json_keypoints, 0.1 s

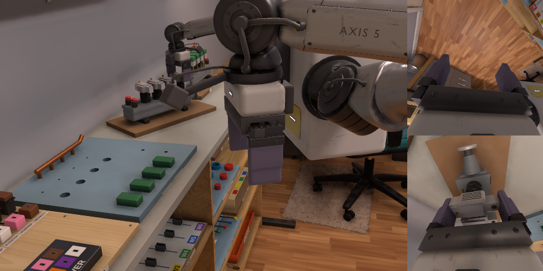R 261 -775 1050, 0 0 -100, -55 84 0, 82. L 283 440 1239, 0 0 -100, 0 -100 0, 94. Base. Camera 417 943 1476, -13 -92 -37, -99 16 -5
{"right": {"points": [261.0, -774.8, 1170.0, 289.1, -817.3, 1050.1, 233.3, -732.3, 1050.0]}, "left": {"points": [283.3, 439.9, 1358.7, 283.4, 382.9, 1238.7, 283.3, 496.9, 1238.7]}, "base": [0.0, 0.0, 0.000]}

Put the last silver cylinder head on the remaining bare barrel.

{"right": {"points": [261.0, -774.7, 1165.2, 286.4, -813.2, 1045.2, 236.0, -736.4, 1045.1]}}
